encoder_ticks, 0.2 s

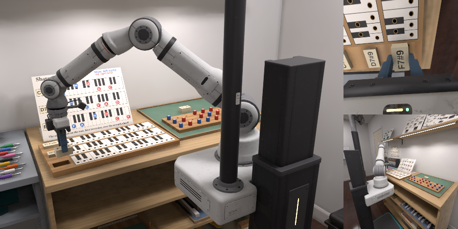R joints -56 44 80 0 57 144, 411 523 84, -1 -1 -100, -100 -3 1, 33. Torso joints 495. Base. Camera -757 701 586, 83 -45 -33, -48 -88 -2
1409,2551,2960,2045,2691,3690,33,495,0,0,2048

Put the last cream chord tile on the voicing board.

1394,2578,2940,2048,2682,3703,0,495,0,0,2048
